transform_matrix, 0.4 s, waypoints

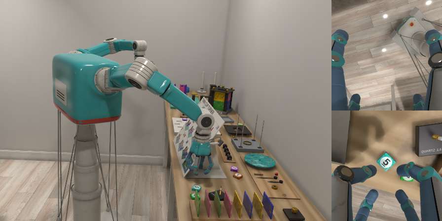R 207 -699 92, 1 1 -100, -84 -54 -1, 43, tips 0 -28 123, 28 0 123, 0 28 123, -28 0 123. L 378 109 277, 1 0 -100, -5 -100 0, 126, tips 0 73 123, 73 0 123, 0 -73 123, -73 0 123. Base. Camera -556 -1528 665, 55 78 -29, 83 -56 6
right matrix: 0.543 -0.840 0.006 0.207 -0.840 -0.543 0.006 -0.699 -0.001 -0.008 -1.000 0.092; gripper: 0.043; thumb: 0.000 -0.028 0.123; index: 0.028 0.000 0.123; middle: 0.000 0.028 0.123; ring: -0.028 0.000 0.123
left matrix: 0.999 -0.053 0.005 0.378 -0.053 -0.999 0.001 0.109 0.005 -0.001 -1.000 0.277; gripper: 0.126; thumb: 0.000 0.073 0.123; index: 0.073 0.000 0.123; middle: 0.000 -0.073 0.123; ring: -0.073 0.000 0.123
base: 0.000 0.000 0.000

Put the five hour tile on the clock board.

right matrix: 0.537 -0.844 0.016 0.210 -0.844 -0.537 0.006 -0.695 0.004 -0.017 -1.000 0.014
left matrix: 0.999 -0.054 0.004 0.378 -0.054 -0.999 0.001 0.109 0.004 -0.001 -1.000 0.277
